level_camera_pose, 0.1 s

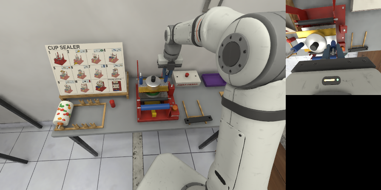R 126 496 498, 0 100 1, 100 0 6, 19. Base. Head 36 53. Camera 736, 0 80 60, 100 0 0
R531624374500600501600500506019 B500500500 E500500

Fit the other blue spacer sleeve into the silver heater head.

R531627374500600501600500506008
